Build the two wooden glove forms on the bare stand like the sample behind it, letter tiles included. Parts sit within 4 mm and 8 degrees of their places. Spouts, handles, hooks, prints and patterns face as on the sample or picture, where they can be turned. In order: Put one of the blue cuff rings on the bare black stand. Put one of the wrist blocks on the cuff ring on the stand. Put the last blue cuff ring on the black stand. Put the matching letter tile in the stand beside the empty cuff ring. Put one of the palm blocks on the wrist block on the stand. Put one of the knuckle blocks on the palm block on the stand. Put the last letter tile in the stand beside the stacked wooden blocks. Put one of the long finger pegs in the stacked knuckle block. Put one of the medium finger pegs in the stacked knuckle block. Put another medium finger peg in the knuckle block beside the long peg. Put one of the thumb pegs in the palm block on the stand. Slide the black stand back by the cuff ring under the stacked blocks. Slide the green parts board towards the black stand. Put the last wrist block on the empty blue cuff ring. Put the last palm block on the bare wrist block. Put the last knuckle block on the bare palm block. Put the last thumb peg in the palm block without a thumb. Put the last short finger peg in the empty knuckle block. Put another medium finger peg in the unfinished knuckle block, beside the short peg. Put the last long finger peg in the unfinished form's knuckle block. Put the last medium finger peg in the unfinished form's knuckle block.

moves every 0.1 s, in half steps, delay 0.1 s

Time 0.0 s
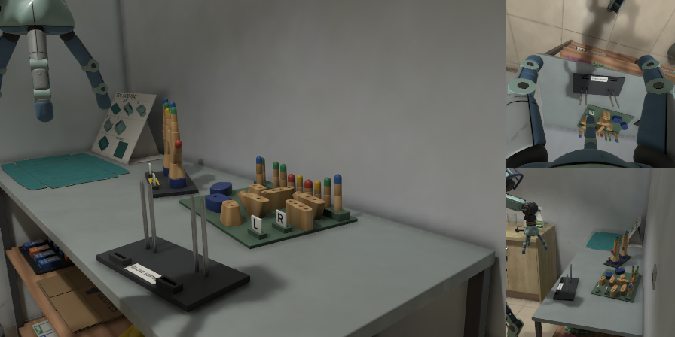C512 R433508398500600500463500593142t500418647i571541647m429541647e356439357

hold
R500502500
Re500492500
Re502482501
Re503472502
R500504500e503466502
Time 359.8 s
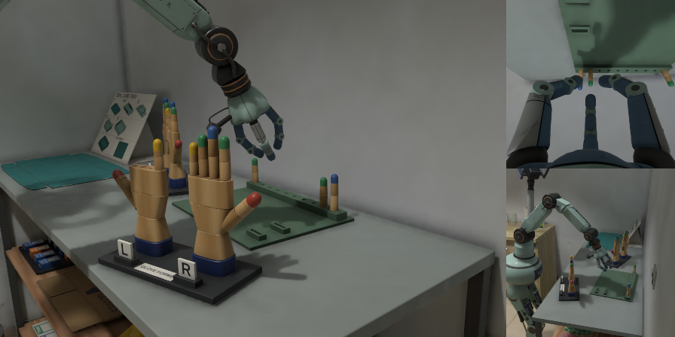C512 R508544496540588526490476597030t500477647i520511647m480511647e416443448

R581540559502516494500
R579540557502516494500
R567536549502514496500
R553530537504510496500
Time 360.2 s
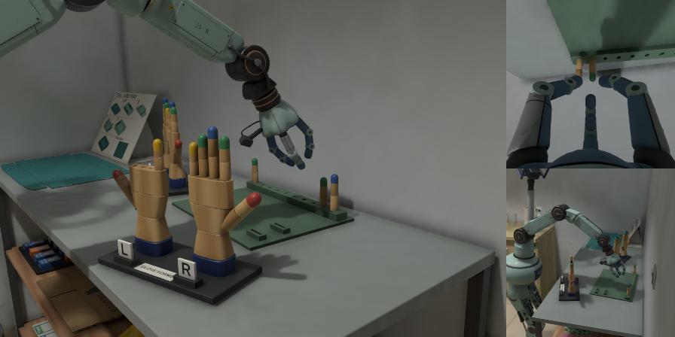C512 R526553509546586521501476597030t500477647i520511647m480511647e428462458

R534524521502506496500
R516518508
R506508502
hold
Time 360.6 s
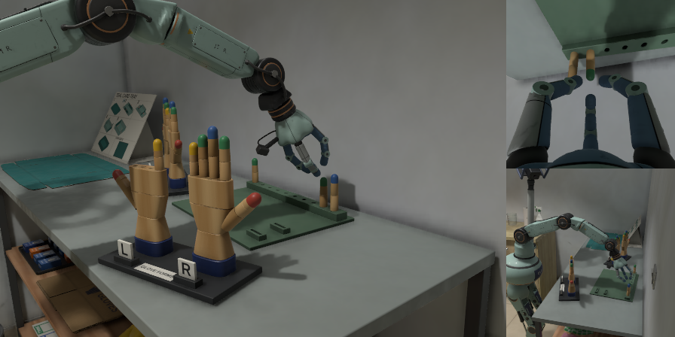C512 R534558514548586520506475597030t500477647i520511647m480511647e432474462

hold
hold
hold
R506512502502500500500
R514524506
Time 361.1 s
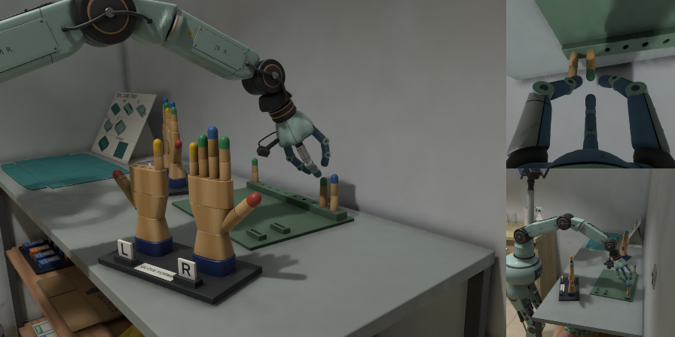C512 R534558514548585520505475597030t500477647i520511647m480511647e433474462

R518532506
R518532508
R514526506
R508516504
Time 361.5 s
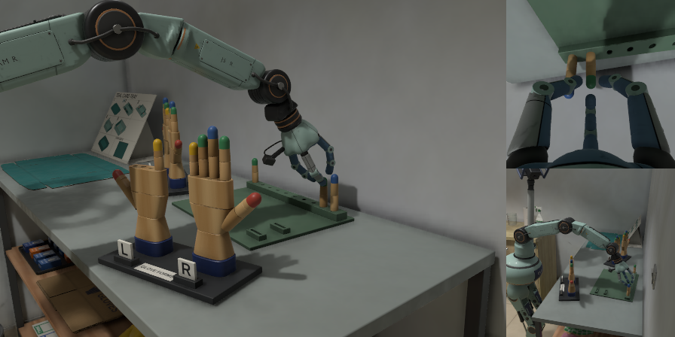C512 R538565516548585520506474596030t500477647i520511647m480511647e435483463

R504506502
hold
hold
Rt500506500i495497500m505497500
Rt500503499i498499499m502499499
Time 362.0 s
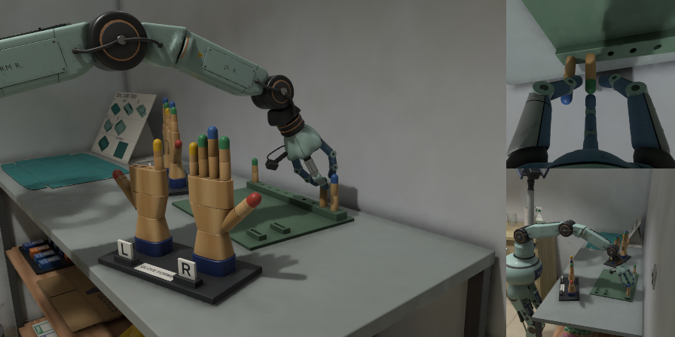C512 R539567516548585520505474596030t500477647i520511647m480511647e436486463

Rt500505498i494497497m506496497
Rt500505500i496498500m504497500
Rt500503501i498499501m503498501
Rt500503501i499499502
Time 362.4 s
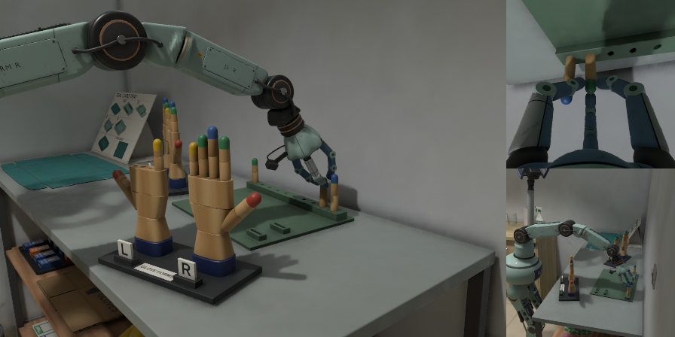C512 R539567516548585520505474596018t500483646i515509645m485508645e436486463

R500502500t500498500i502501500m504498500
Rt500503499i497498499m503498499
Rt500507497i493495496m507496496
Rt500508497i491495496m507496496
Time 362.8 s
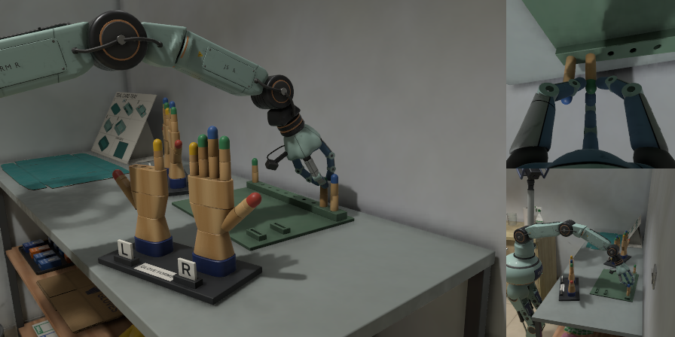C512 R539567516548585521505474596017t500484647i515509646m487507647e436486463

Rm507496496
hold
Ri493495496
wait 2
R500486500t500511495i487492493m513492492
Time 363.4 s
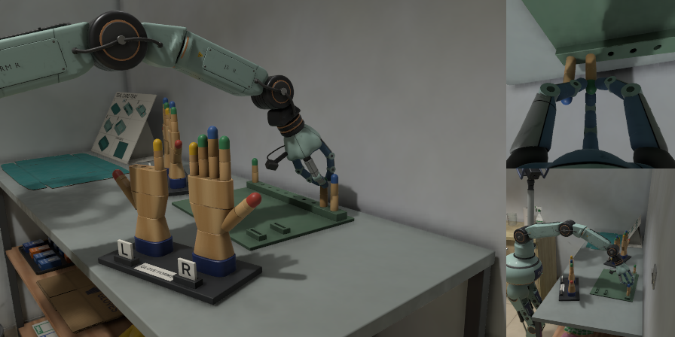C512 R539567516548585520505474596014t500485646i514508646m488507646e436486463

R500470500t500517491i480488487m520488486
R496458498t500518490i478487486m521487485
R490454492500502500500i478486485m521487485
R468446481500506502500t500518490
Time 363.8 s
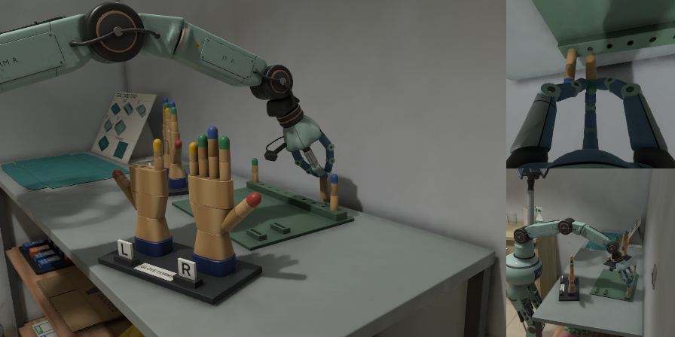C512 R538560516548585520506474596012t500486646i513508646m489506645e435482463

R445444467500508502500i478486485
R429446459500510504500t500519488i476486483m522487484
R423452453498512504500t500521487i474484481m525486482
R421454451498514504500t500522486i473483479m526485480
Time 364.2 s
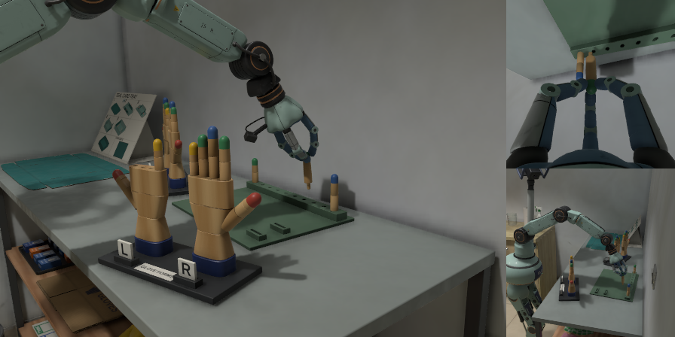C512 R526548508548586518512473596012t500487646i513508645m489506645e427462459

R419454451500514504500t500523486i472482478m527484479
R419454451498512506500
R419456451498512506500
R419456451498514504500
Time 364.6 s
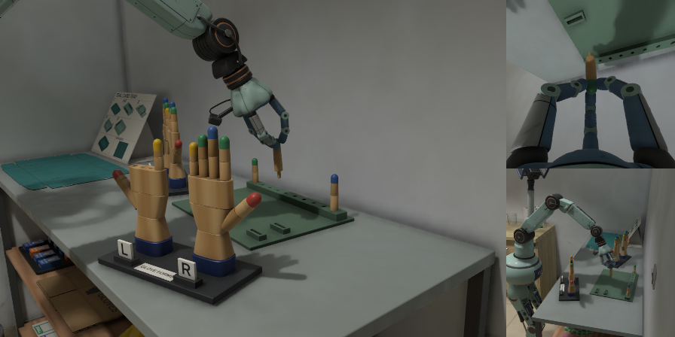C512 R508538498548587513522474594011t500487645i513508645m489506645e414443453

R419456451498514504500
R419456451498512504500
R419456451498512504500
R419454451500514504500
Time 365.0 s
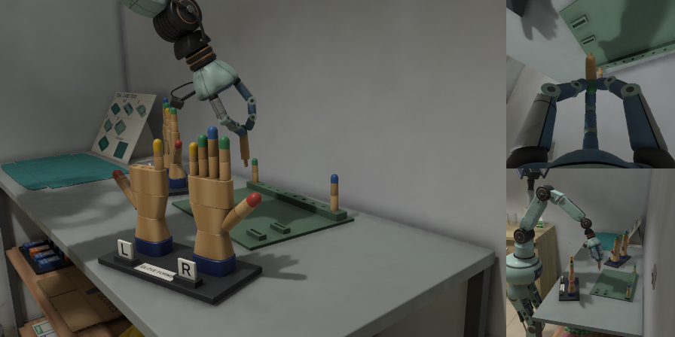C512 R490529487547588508531475592011t500487645i513508645m489506645e399430445

R421454451500514504500
R421456451498514504500
R419456451498514504500m526485480
R419456453498512502500
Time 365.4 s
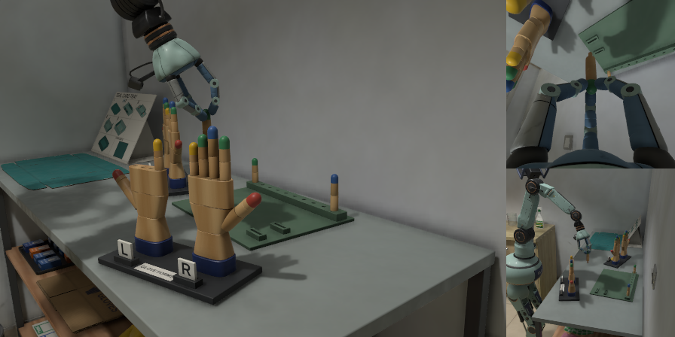C512 R472519476546589503541476588011t500487645i513508645m489506645e381421435

R419460451498512502500
R417478449498514504500
R423498453498514504500
R447524469498510502500
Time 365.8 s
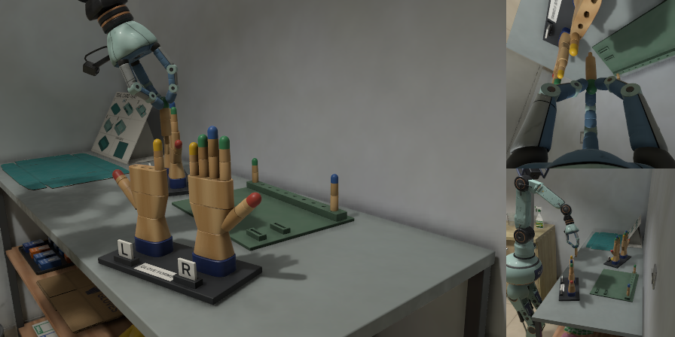C512 R454512465545589498549477584011t500487645i513508645m489506645e364416423

R474544484
R494540496
R500526500
hold
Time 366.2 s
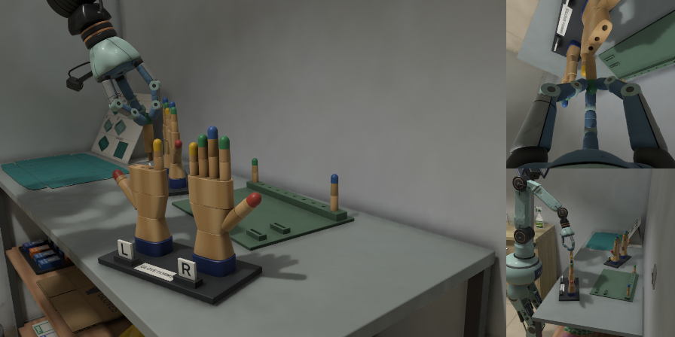C512 R449520462545589496552477582011t500487645i513508645m489506645e361416421

hold
hold
hold
hold
R502506500504500500500
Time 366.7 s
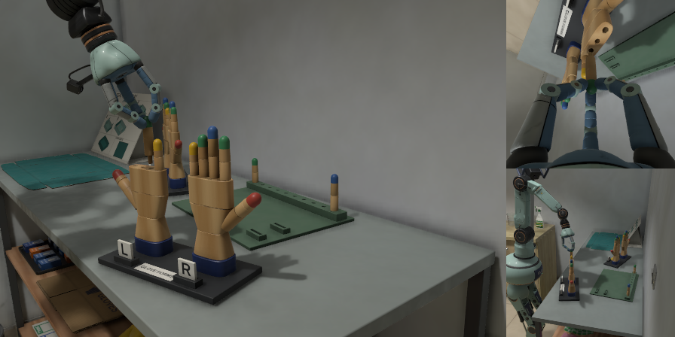C512 R449521462545589496552478582011t500487645i513508645m489506645e361416422

R502510500506500502500
R502512498
R500512500
R500512500
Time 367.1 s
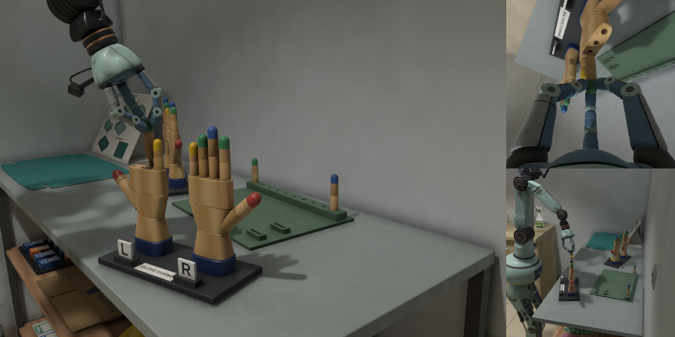C512 R449523461544590499552476582011t500487645i513508645m489506645e362416422

R500512500
R500512500
R500512500t501522486i472481477m525485481
R500510500
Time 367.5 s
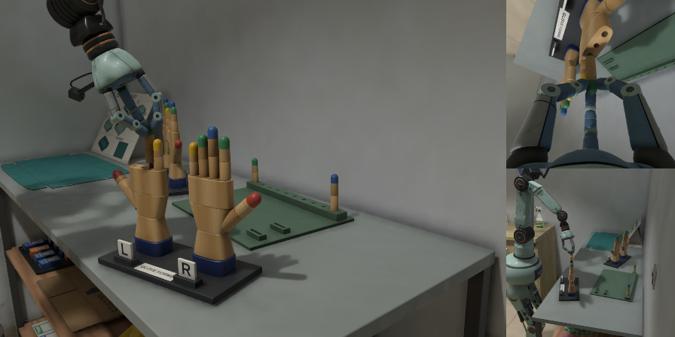C512 R449524462544590499552476582011t500487645i513508645m489506645e363416423

hold
Rt501523486i471481476m526484480
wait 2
R500512500
R500520500
R500524500
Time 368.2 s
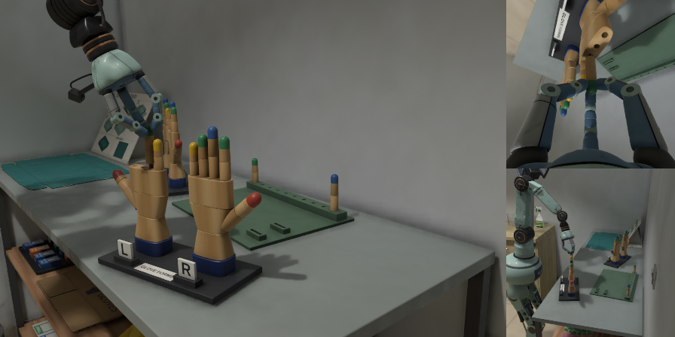C512 R449525462544590499552475582011t500487645i513508645m489506645e364416423

R502524500
R502522498
R500522498
Rt500523485i471482477m529483476
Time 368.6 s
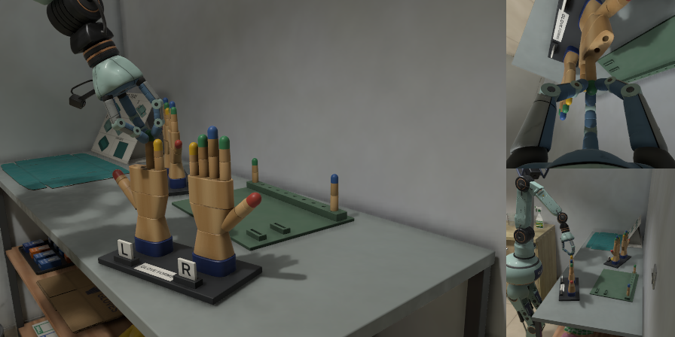C512 R449528462544590499552475582011t500488645i512509645m489506645e365416425

Rt500523485
Rt500524485i471481476m530483475
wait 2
R502514500
R502510500
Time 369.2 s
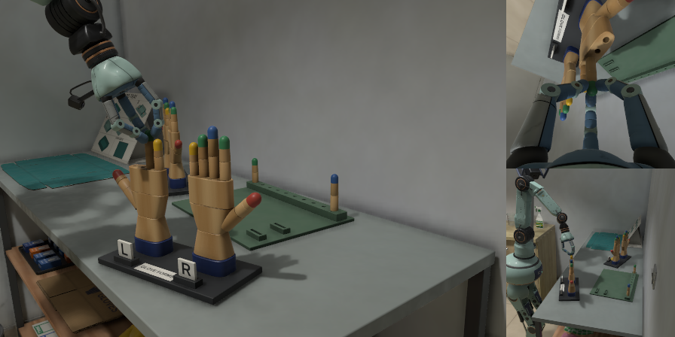C512 R449528461545590499552475582011t500488644i512510645m488507644e365416424

R502504500
R502500500t500518489i476484483m524486483
Rt500507497i491495496m509495496
Rt500499500i500501500m499501500
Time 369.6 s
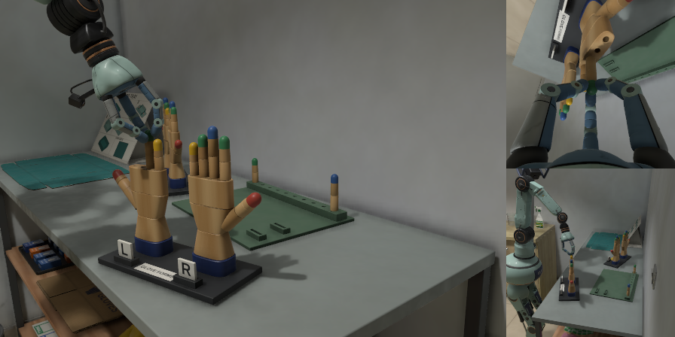C512 R449527461544590499552476582011t500488645i513509645m489507645e365417424

Rt500497500i502502500m497502500
Rt500497499i502502499
hold
Ri501501500m499501500
hold
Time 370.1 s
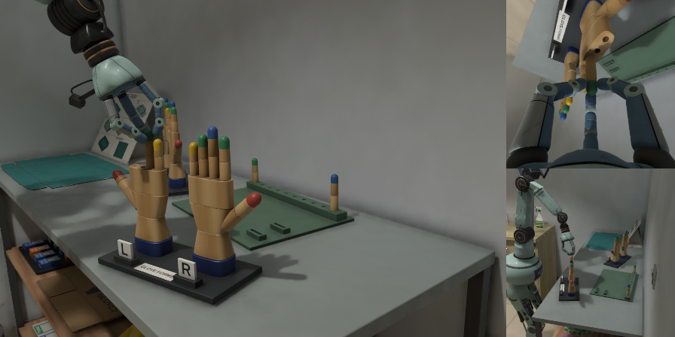C512 R449528461544590499552476582018t500484644i515511645m486509645e365417424

R500498500t500499500i500499500
R496484500t500497501i501499501m498501501
R494468500t500496502i502499501m497501501
R502454506t500496502i503500501
R518454514500498500500t500496501i503501501m496502501
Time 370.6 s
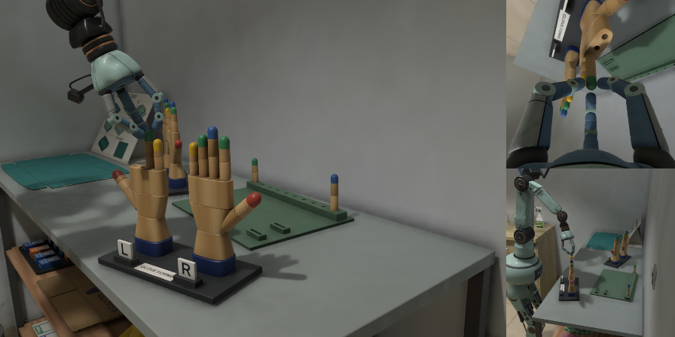C512 R448524461544590499552476582022t500482645i516511646m484510645e362416423

R552480527500496498500
R583512541500494496500
R595532548500494498500t500499500i501500500
R593536548500494498500i501500500
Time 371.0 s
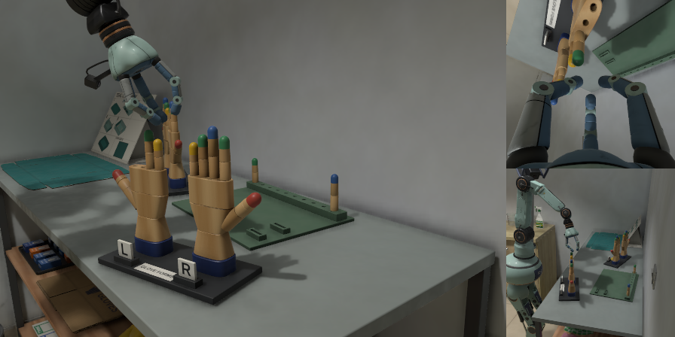C512 R459520467545589500549475583029t500478646i519512647m481511646e369417427

R593538548500494496500
R591540548500492494500
R591540546500492494500
R593540546500494496500
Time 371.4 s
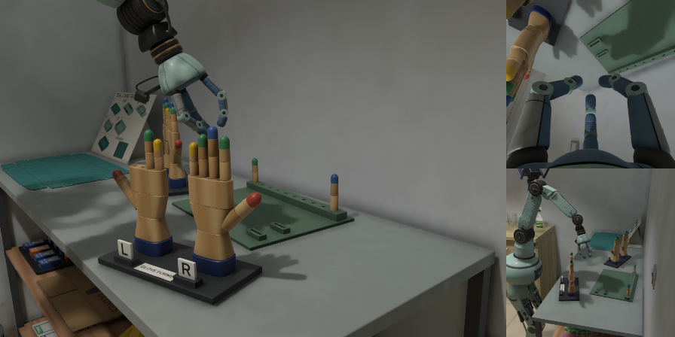C512 R479528478546589502545475586030t500477646i520512647m480511646e388424439

R593540546500494496500
R593540548500492494500
R593540548500492494500
R593540546500494496500
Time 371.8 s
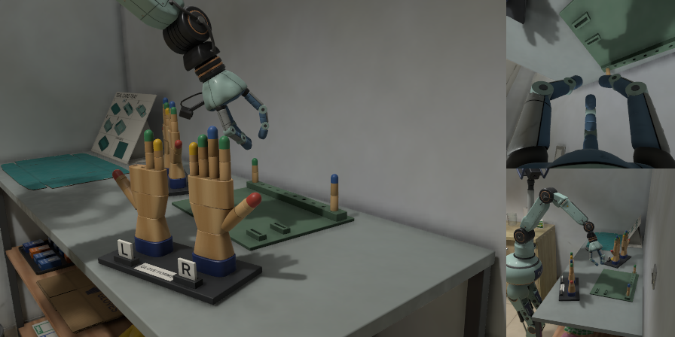C512 R499536488548588503540475588030t500477646i520512647m480511646e405435449

R593540546500494496500
R593540548500492494500
R591540548500492494500
R589538546500494494500
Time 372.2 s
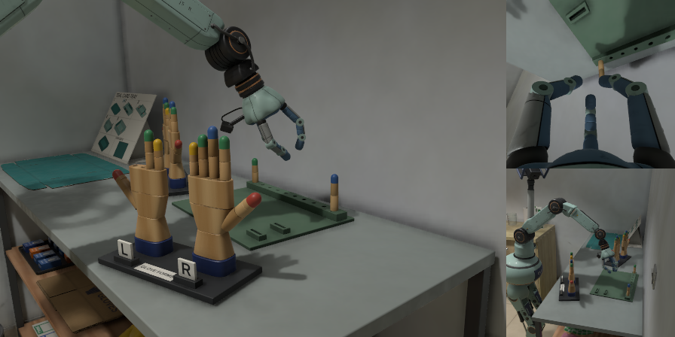C512 R519545498550587505535475590030t500477646i520512647m480511646e421452456

R579534541502494496500
R563530531502496496500
R540524517
R520518506
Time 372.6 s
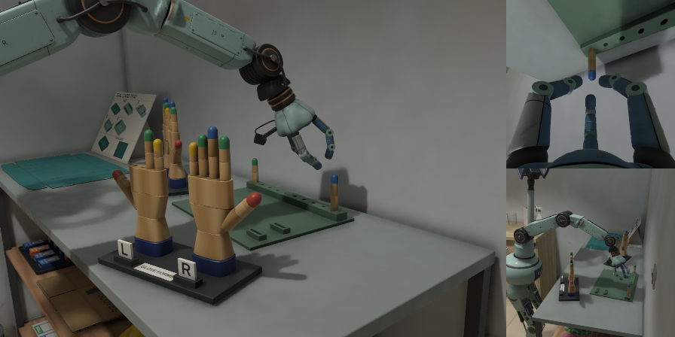C512 R536553507551586507531474591030t500477646i520512647m480511646e432472462

R508508500
R502502500
hold
hold
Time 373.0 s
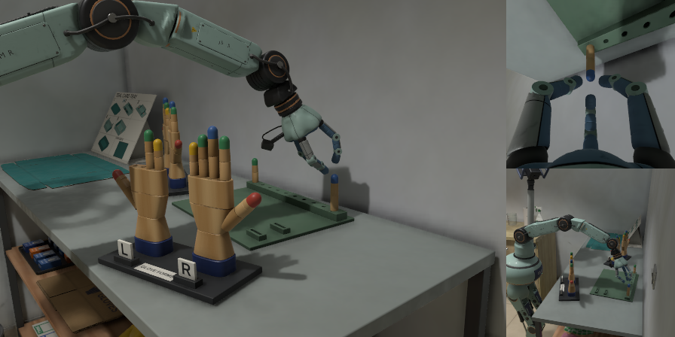C512 R539555508552585507531473591030t500477646i520512647m480511646e433477463

hold
R508512502500498500500
R516524502
R520532502
R518530502500500502500
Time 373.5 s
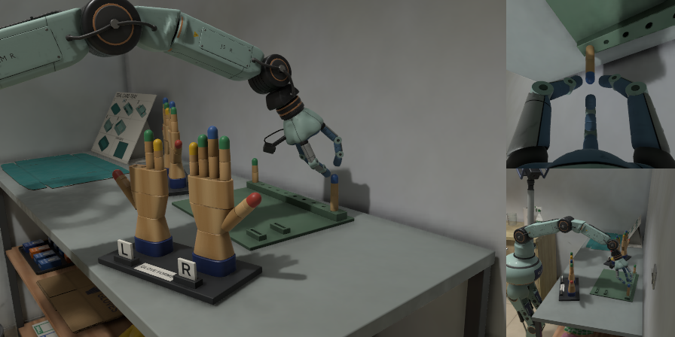C512 R541558508552585508530473592030t500477646i520512647m480511646e435480463

R514524502
R510516502
R504508502
hold
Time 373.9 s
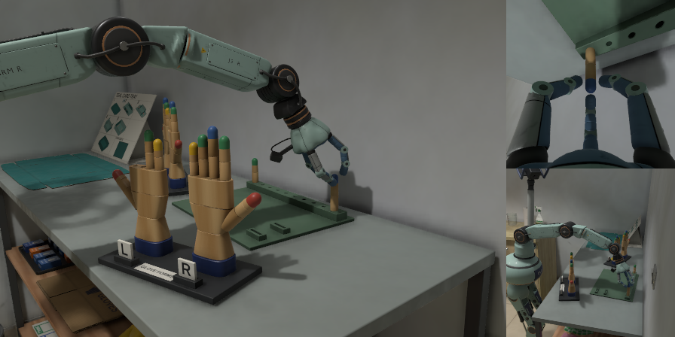C512 R544563508551586507530474592030t500477646i520512647m480511646e437489463

hold
Rt500505500i495497500m504497500
Rt500503500i498499499m502499500
Rt500504499i494496498m506497498
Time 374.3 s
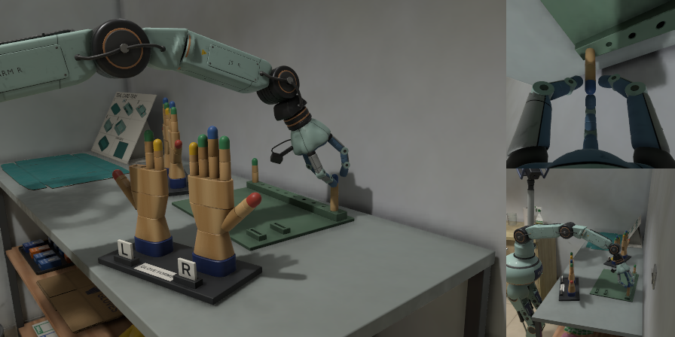C512 R544563508551586508530474592026t500479646i518511647m481511646e437489463

Rt500504500i496497500m504498500
Ri497498501
Rt500503501i498499501m502499501
Rt500499500i501501500m503498500
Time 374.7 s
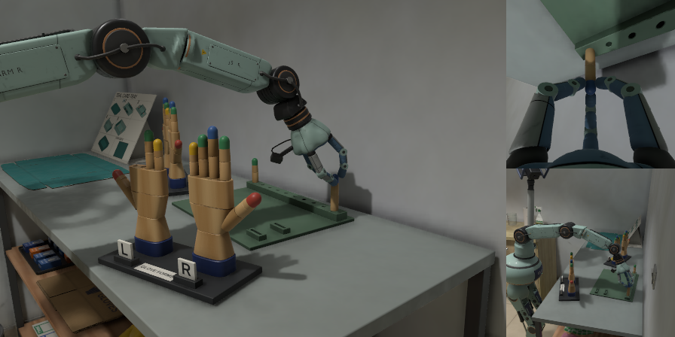C512 R544563508551586508530474592017t500483646i514508647m485509646e437489463

Rm504497500
Rt500503498i496497498m503498498
Rt500508497i491494496m507496496
Rt500507498i492495497m505497496
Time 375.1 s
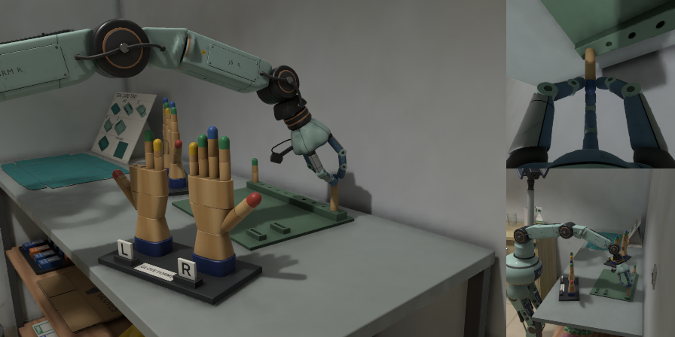C512 R544563508551586508530474592016t500483646i514508646m487507646e437489463

Rt500507498i492496497m507496497
Ri492495496m507496496
Rm507495496
Ri491494495m508495495
R500498500t500509496i489493494m510493494
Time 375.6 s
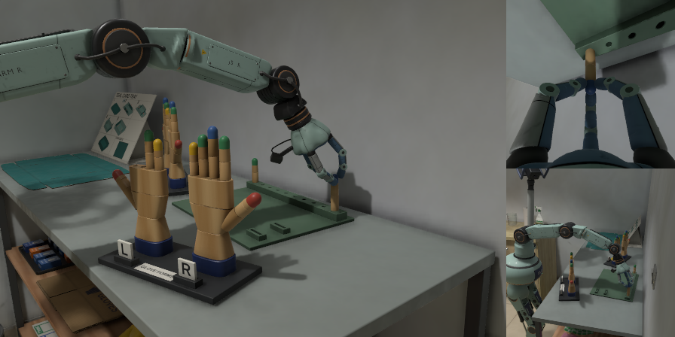C512 R544563508551586508530474592014t500485646i513508646m488507646e437489463

R502486500t500515492i481489488m517489489
R502470500t500519489i476486483m522486484
R498456500t500520489i476486483m523486484
R492448498t500520489i475485482m524486483
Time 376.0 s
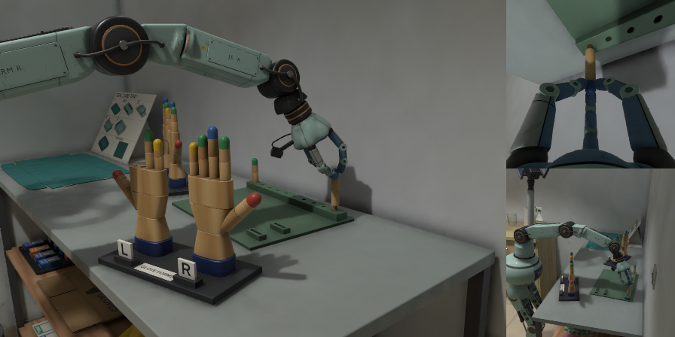C512 R544560508551586508530474592012t500485646i512508646m488507646e437488463

R478438490500502500500t500521488i475484481m524486482
R460428481i474484480m525485481
R438428473500504502500t500523486i473483478m526484480
R423438467498506504500t500524485i471482477m527484479
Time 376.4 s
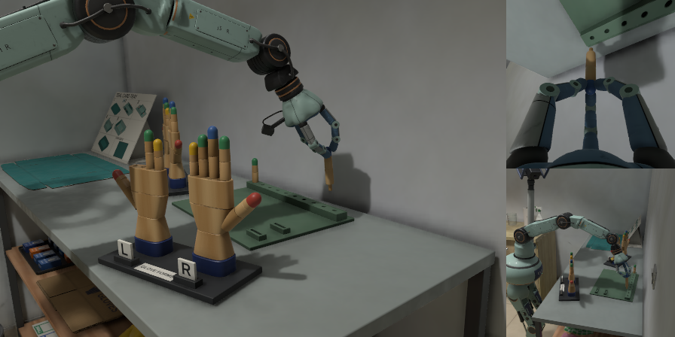C512 R537544506552585507531473591012t500485646i511508646m489507645e432473461

R417446463498506504500
R415452461500506504500
R411454462500506504500
R411456462498506504500
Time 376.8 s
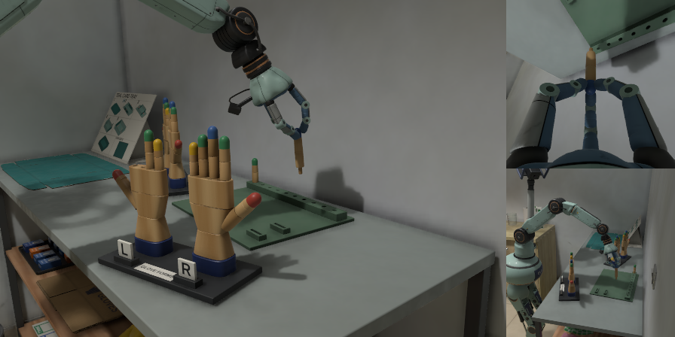C512 R522534499550586505535474590011t500486646i511508646m489507645e419449455

R411456462498506504500
R411454462500506504500
R411454462500506504500
R413456461498506504500
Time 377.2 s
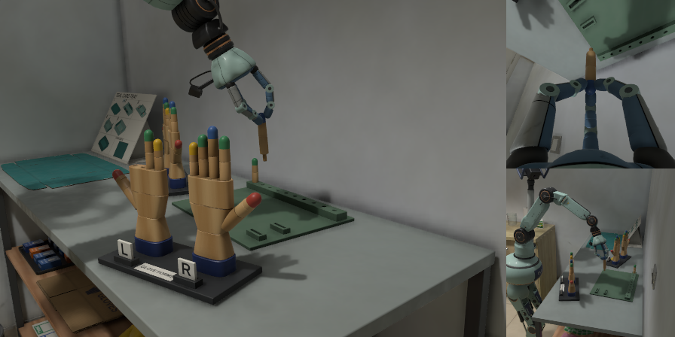C512 R499523489549587503539474588011t500486646i511508646m489507645e403433447

R415456461498508504500
R415456461500508504500
R411454462500506504500
R411454462498506504500
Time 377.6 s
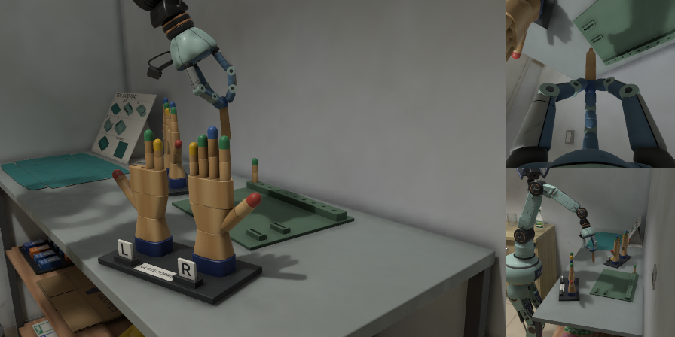C512 R480513481548588501544475586011t500486646i511508646m489507645e386423438

R413456461498506504500
R413456463498506504500
R411462462500506504500
R411476462500506504500
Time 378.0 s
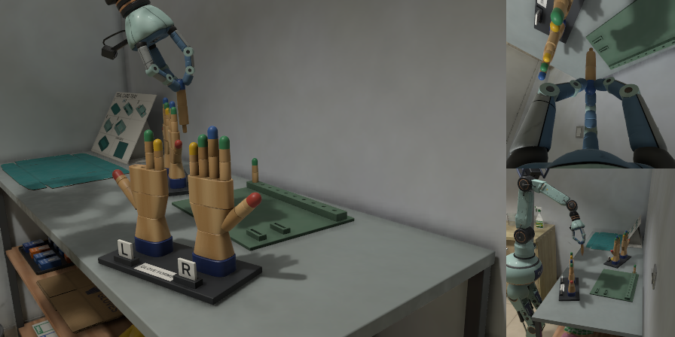C512 R461504473546589499548476584011t500486646i511508646m489507645e368417427

R421514465498506504500
R435548471498506504500
R462564485
R486560494
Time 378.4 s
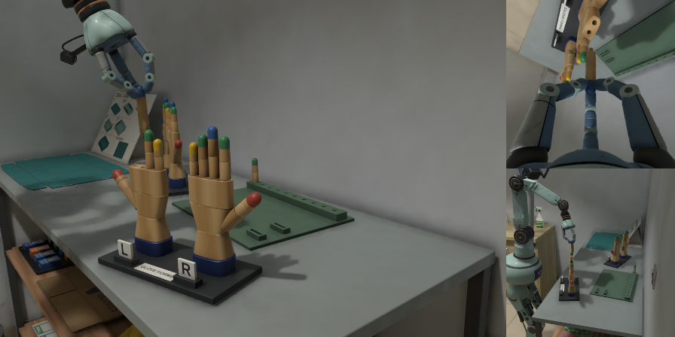C512 R445509465545589497552477582011t500486646i511508646m489507645e356416417

R498544500
R500524500
R498510500t499525485i471481476
R500504500
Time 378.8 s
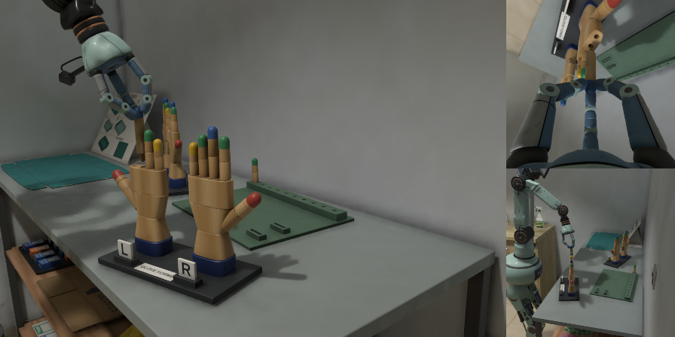C512 R444517465544590496552478582011t500486646i511508645m489507645e358416419

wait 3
Rt499524485m526484480
hold
hold
R500504500498500500500
